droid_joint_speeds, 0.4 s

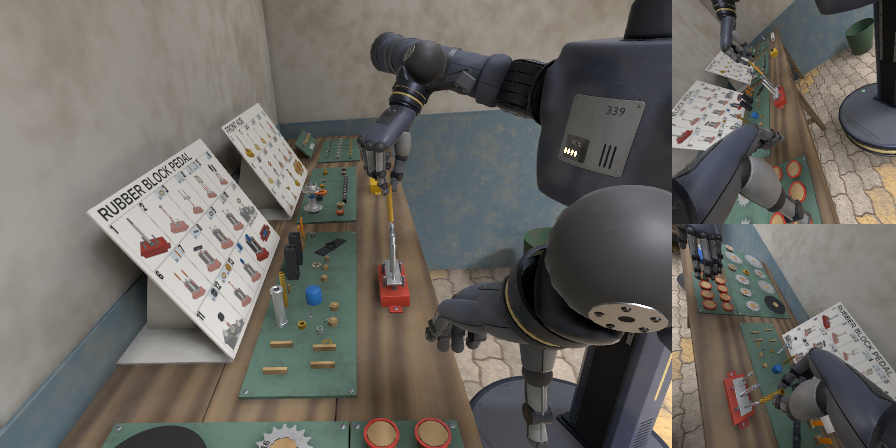R joints 114 53 -99 135 74 -71 67, 432 -125 203, 0 -1 -100, 94 34 0, 0, tips 16 37 125, 16 57 126, 6 44 66, -10 41 59, -22 41 53. L joints 52 48 -29 92 99 -102 -59, 496 265 140, 1 0 -100, 11 99 0, 96, tips 15 12 123, 21 -106 124, 4 -106 125, -13 -107 122, -28 -104 102. Torso joints 643. Base. Camera 708 494 447, -24 -87 -42, -95 30 -7

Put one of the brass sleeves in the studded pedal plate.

[-0.03, 0.00, -0.02, 0.01, -0.05, 0.01, 0.02, 1.00, 0.000, 0.000, 0.000, 0.000, 0.000, 0.000, 0.000, 0.000, 0.000, 0.000, 0.000, 0.000, 0.000, 0.000, 0.000, 0.00, 0.00, 0.00, 0.00, 0.00, 0.00, 0.00, 0.00, 0.000, 0.000, 0.000, 0.000, 0.000, 0.000, 0.000, 0.000, 0.000, 0.000, 0.000, 0.000, 0.000, 0.000, 0.000, 0.000, 0.000, 0.000, 0.000]
